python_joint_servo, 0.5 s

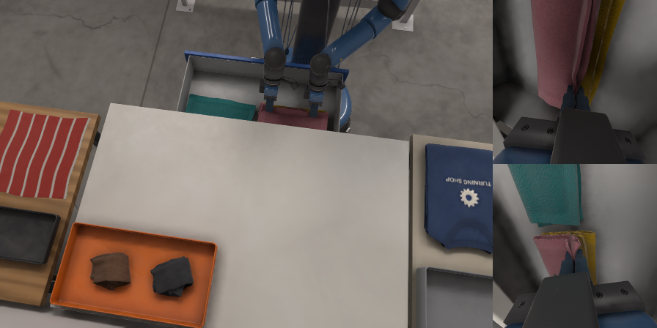R joints -15 -20 104 -7 -62 108, 380 -156 739, 38 0 -92, -92 0 -38, 7. L joints -44 -8 93 -19 -73 -43, 381 20 739, 38 6 -92, -92 3 -38, 7. Torso joints 707. Base. Camera 1055 -135 2039, -31 -6 -95, -14 99 -1
right.servo_j([-0.270, -0.347, 1.807, -0.115, -1.085, 1.879])
right.gripper.move(0.007)
left.servo_j([-0.771, -0.137, 1.629, -0.332, -1.266, -0.752])
left.gripper.move(0.007)
torso.move(0.707)
base.move(0.000, 0.000, 0.000)

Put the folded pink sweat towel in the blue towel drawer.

right.servo_j([-0.270, -0.344, 1.808, -0.111, -1.098, 1.876])
right.gripper.move(0.022)
left.servo_j([-0.771, -0.137, 1.632, -0.329, -1.272, -0.756])
left.gripper.move(0.022)
